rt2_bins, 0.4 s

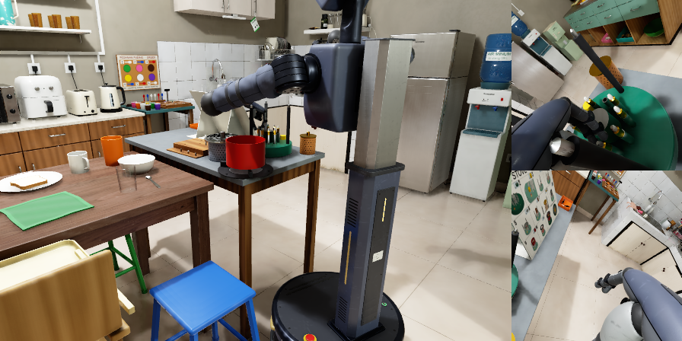R 517 -238 1133, 0 0 -100, 100 0 0, 95, tips 15 -8 124, 24 102 126, 7 101 125, -10 40 66, -22 39 60. L 545 68 928, -1 -3 -100, 18 98 -3, 10, tips 15 -32 124, 24 -57 125, 6 -57 125, -10 -43 56, -22 -42 51. Base. Camera -848 843 1248, 83 -45 -32, -48 -88 0

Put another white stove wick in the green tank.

0 128 128 128 128 128 128 4 128 128 128 128 128 128 128 128 128 128 128 128 128 128 128 148 153 166 130 128 151 148 128 133 128 127 120 128 128 119 128 128 129 132 128 129 131 128 128 128
